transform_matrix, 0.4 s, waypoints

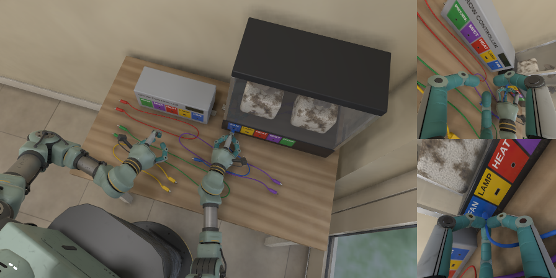R 680 -56 43, 96 20 -19, -18 -4 -98, 2, tips 0 -11 132, 8 4 133, -7 3 132. L 490 142 131, 88 7 -47, 46 4 89, 28, tips 0 22 133, 19 -11 132, -19 -11 133. Base. Camera 245 -186 1101, 33 17 -93, 54 -84 4
right matrix: 0.205 -0.183 0.962 0.680 -0.979 -0.041 0.201 -0.056 0.003 -0.982 -0.187 0.043; gripper: 0.002; thumb: 0.000 -0.011 0.132; index: 0.008 0.004 0.133; middle: -0.007 0.003 0.132
left matrix: -0.081 0.464 0.882 0.490 0.997 0.041 0.070 0.142 -0.004 0.885 -0.465 0.131; gripper: 0.028; thumb: 0.000 0.022 0.133; index: 0.019 -0.011 0.132; middle: -0.019 -0.011 0.133
base: 0.000 0.000 0.000

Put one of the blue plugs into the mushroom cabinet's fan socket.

right matrix: 0.217 -0.181 0.959 0.687 -0.976 -0.054 0.211 -0.053 0.013 -0.982 -0.188 0.039; gripper: 0.004; thumb: 0.000 0.004 0.122; index: -0.012 -0.007 0.115; middle: 0.012 -0.007 0.115
left matrix: -0.081 0.464 0.882 0.490 0.997 0.041 0.070 0.141 -0.004 0.885 -0.466 0.131; index: 0.018 -0.012 0.132; middle: -0.019 -0.011 0.132
